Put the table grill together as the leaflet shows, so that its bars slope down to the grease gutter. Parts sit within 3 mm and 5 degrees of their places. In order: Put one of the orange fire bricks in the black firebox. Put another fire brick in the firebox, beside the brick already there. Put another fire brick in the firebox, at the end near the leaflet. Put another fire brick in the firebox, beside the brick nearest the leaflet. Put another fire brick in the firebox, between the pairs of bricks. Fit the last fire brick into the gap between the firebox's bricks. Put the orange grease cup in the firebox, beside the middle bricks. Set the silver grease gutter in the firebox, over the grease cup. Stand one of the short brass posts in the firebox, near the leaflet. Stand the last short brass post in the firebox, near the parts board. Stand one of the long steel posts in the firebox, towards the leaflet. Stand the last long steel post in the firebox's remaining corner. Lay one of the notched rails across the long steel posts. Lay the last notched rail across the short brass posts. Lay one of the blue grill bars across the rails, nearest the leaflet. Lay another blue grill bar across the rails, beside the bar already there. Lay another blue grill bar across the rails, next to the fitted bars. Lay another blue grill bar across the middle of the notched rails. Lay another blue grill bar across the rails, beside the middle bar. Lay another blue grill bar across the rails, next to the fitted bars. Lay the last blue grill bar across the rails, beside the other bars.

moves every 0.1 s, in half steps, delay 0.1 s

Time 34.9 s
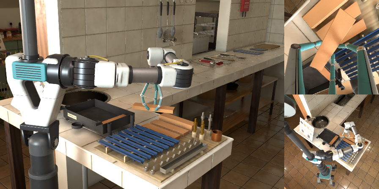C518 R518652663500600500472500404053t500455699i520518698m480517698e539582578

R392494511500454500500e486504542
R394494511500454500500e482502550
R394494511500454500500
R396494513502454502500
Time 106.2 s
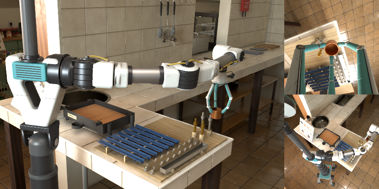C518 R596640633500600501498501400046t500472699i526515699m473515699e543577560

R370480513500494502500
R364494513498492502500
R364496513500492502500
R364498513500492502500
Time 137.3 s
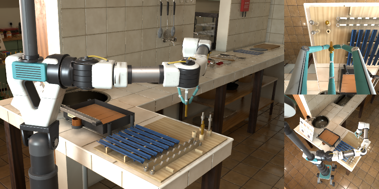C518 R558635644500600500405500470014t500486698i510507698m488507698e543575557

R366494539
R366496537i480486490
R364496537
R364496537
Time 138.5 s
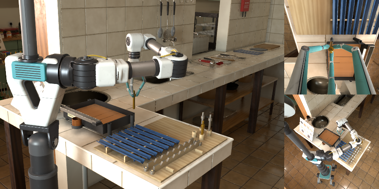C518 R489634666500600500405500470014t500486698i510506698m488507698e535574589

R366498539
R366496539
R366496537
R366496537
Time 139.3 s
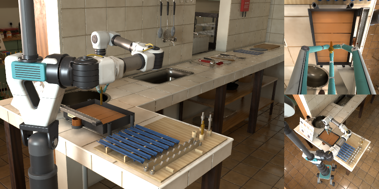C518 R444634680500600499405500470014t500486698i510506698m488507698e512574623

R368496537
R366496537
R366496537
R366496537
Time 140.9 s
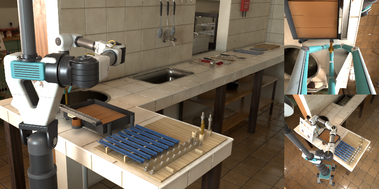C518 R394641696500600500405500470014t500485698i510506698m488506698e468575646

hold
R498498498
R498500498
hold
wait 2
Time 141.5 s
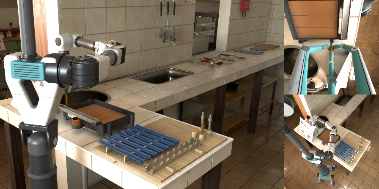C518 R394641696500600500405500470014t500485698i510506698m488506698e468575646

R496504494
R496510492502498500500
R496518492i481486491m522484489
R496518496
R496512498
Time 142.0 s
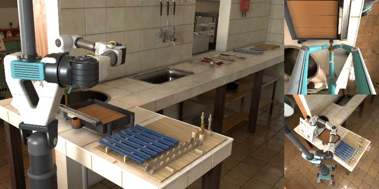C518 R394643695499600501405500469014t500485698i510506698m488506698e469576646

hold
hold
hold
R498522498
R498546498
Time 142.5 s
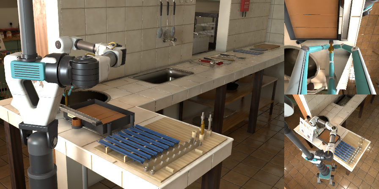C518 R394645695499600501405500469014t500485698i510506698m488506698e469577646

R498556498
R498544498
R498524498
hold
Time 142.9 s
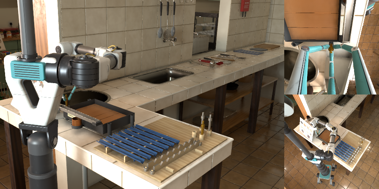C518 R394653695500600501405500469014t500485698i510506698m488506698e469581646

hold
hold
R498498498t499513496i486490494m517488492
Rt500504499i495496498m506496498
Rt500499500i501500500m499500500
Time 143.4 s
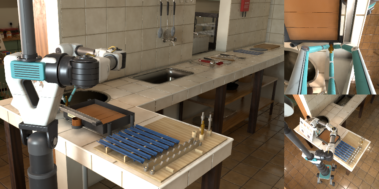C518 R394654695500600501405500469014t500485698i510506698m488506698e469582646

Rt500499500i501501500m499501500
Rt500499500i501501500m498501500
Rt500498500i502501500
Rt500494500i506503500m495503500
Rt500494500i508504500m494503500
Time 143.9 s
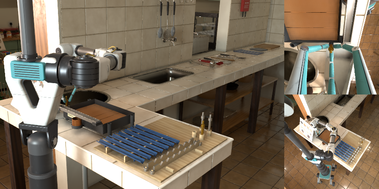C518 R394654695500600501405500469020t500482699i513507699m485508699e469582646

Ri506504500m495503500
Ri503502501m497502501
hold
Rt500500501
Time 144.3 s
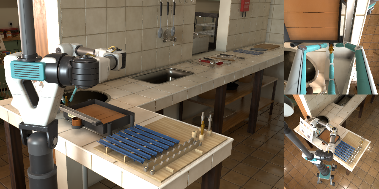C518 R394654695500600501405500469035t500476699i521512700m479512700e469582646

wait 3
R496464498i501501500
R502428496
R522406488
R552412478
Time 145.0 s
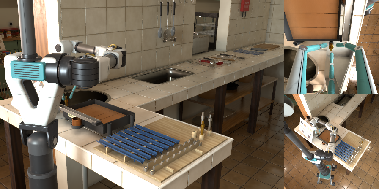C518 R394647695500600501405500469036t500476700i521512700m479512700e469579646

R588442469
R612470463
R626492457
R628496455
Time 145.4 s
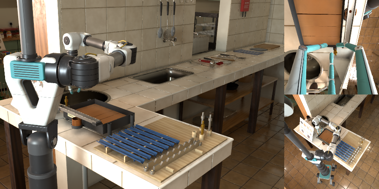C518 R409638690499600502405500469036t500476700i522513700m479512700e482574642

R626498455
R626498455
R626498455
R626498455
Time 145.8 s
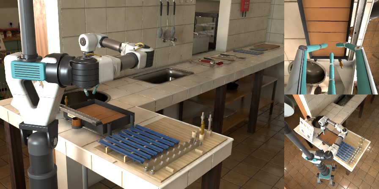C518 R432638682499600502405500469036t500476700i522513700m479512700e502575631

R626498455
R626498455
R626498455
R626498455498502498500
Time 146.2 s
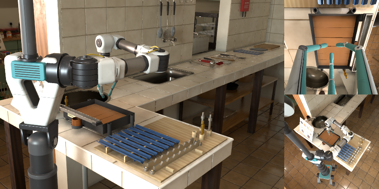C518 R455638674499600502405500469036t500476700i522513700m479512700e519576616

R626498455
R626498455
R628498455
R628498455
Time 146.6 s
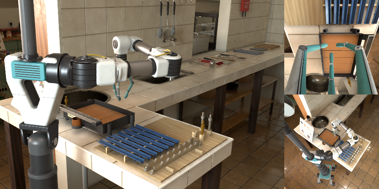C518 R478638667500600501405500470036t500476700i522513700m479512700e531576599

R626496455
R626496457
R626496457
R628498455
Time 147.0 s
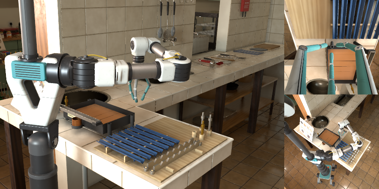C518 R500638659499600501405500470036t500476700i522513700m479512700e538576581

R628498455
R626498455
R626496455
R626496455
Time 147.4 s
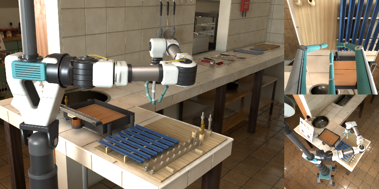C518 R523638652499600501405500470036t500476700i522513700m479512700e542576566

R628496455
R628498455
R628498457
R626498457
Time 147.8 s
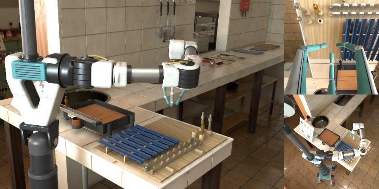C518 R546638644499600501405499470036t500476700i522513700m479512700e543576556

R626496457
R624498455498500498500
R618502457
R604512463
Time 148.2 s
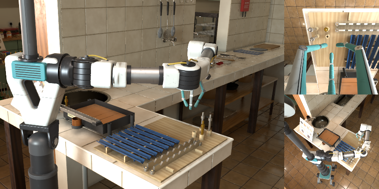C518 R568638636499600500405499469036t500476700i522513700m479512700e543576551

R574530473
R542546482
R516556492
R502554496
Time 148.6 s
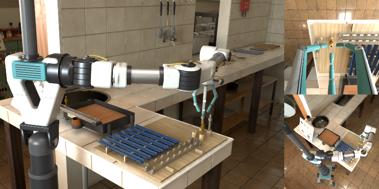C518 R581644632499600500405499469036t500476700i522513700m479512700e543576551

R498538498
R496518498
hold
hold
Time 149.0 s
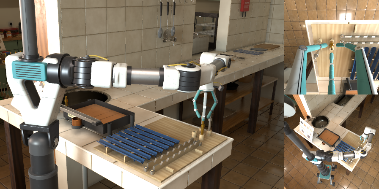C518 R582651632500600500405500469036t500476700i522513700m479512700e543578551

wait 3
R496512500
R498528500
R498540500
R498540500
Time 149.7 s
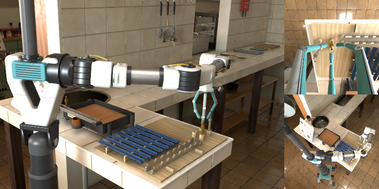C518 R582652632500600500405500470036t500476700i522513700m479512700e543578551

R496538500
R494534498
R496522498
hold
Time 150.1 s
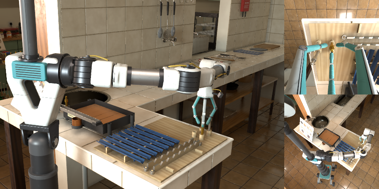C518 R582660632500600500405500470036t500476700i522513700m479512700e543580552

hold
R496498498t500504500i497498500m503499500
Rt500509500i492495500m508496500
Rt500502499i498499499m502499499
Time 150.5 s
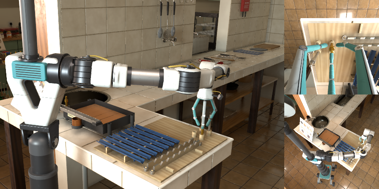C518 R582662632500600500405500470034t500477700i521512700m479512700e543580552

Rt500507498i491495497m509495497
Rt500503500i498499500m502499500
Ri498499501m502499501
Rt500501499i497498499m502498499
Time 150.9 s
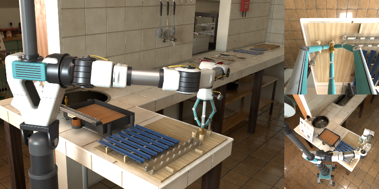C518 R582662632500600500405500470018t500485699i514508698m487508698e543580551

Rt500509496i488493495m512493495
Rt500516494i480488491m520488491
Rt500516494i479488491m521489491
hold
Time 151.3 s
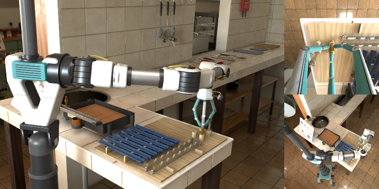C518 R582662632500600500405500470015t500487698i513507698m488507698e543580551

hold
hold
Rt500513495
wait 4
R496494498
hold
hold
R496462498
R496426498
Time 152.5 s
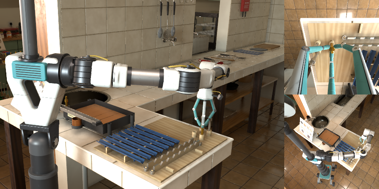C518 R582662632500600500405500470014t500488697i512507698m488507698e543580551

R488392500
R474380498
R448388498
R422404497
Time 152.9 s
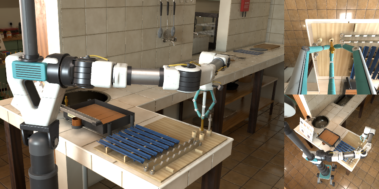C518 R580647632500600500405500470014t500488697i512507698m488507698e543577550

R394434499
R378460499t500513496i479488491m521490491
R368482499
R368492499
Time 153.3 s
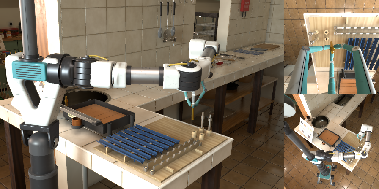C518 R565635633501600500405501469014t500488697i512507698m488507698e543575546

R366496499
R366496501
R366498499
R366498499
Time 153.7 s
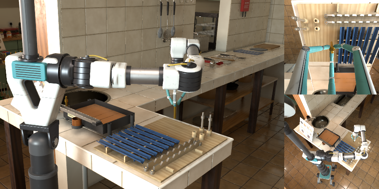C518 R542634633501600500405501470014t500488698i513507698m488507698e543575545

R366498499
R366496499i478489491
R366496499
R366496499e502500546
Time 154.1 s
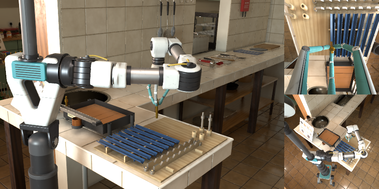C518 R519634633501600500405501470014t500488698i512507698m488507698e543576549

R366498499e499498556
R366496499
R366498499
R368496499
